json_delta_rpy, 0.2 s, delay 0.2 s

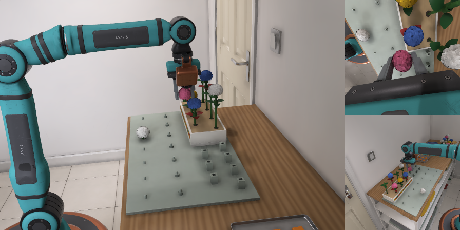R 627 68 196, -1 -1 -100, 100 7 -1, 44. Camera 572 -1054 595, 1 92 -39, 100 -3 -7

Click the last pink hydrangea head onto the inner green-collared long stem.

{"arm": {"position": {"x": 32.8, "y": 28.6, "z": 13.3}, "grip": 0.38}}
